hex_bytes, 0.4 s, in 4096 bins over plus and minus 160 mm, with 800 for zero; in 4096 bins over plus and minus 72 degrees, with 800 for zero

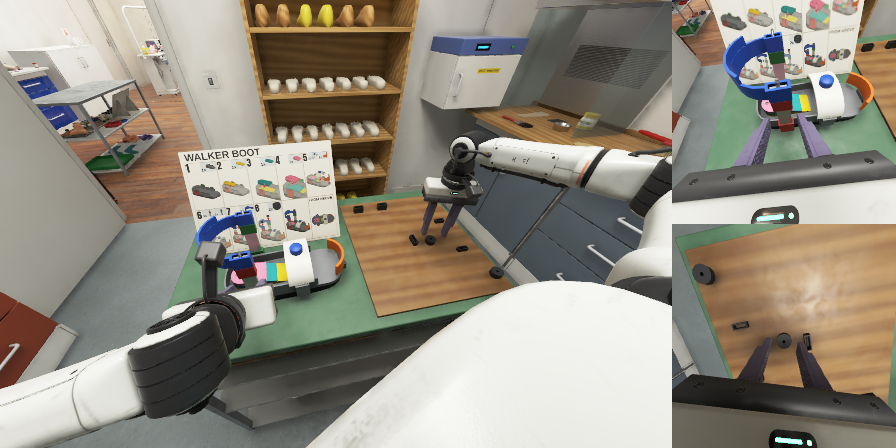R 295 465 488, -1 100 0, -99 -1 14, 47. L -175 391 244, -18 70 69, 97 0 25, 50. Base. Head -35 42. Camera 525, 0 67 75, 100 0 0

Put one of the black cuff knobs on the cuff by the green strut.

7F580286580E8007FFA287FC80688C8008008009C1800800800800800
